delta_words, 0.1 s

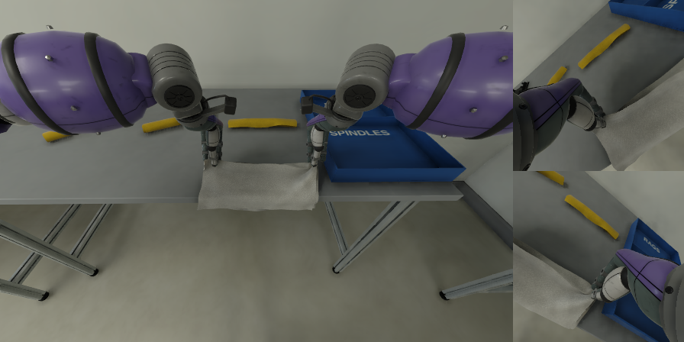R 143 313 348, 1 98 -21, -3 21 98, 0, tips 14 36 126, 21 50 125, 4 52 126, -12 47 122. L -104 313 348, -2 98 -21, -5 -21 -98, 0, tips 15 -36 126, 21 -50 126, 4 -51 125, -12 -47 122. Base. Head 0 46. Camera 1238, 0 72 70, 100 0 0

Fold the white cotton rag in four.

R down 11 away 20 tipnear 1 close 1t501514496i499492497m500496498r500500500 L down 11 away 20 tipnear 1t501485496i500507498m500502499r500500500 B500500500 E500499
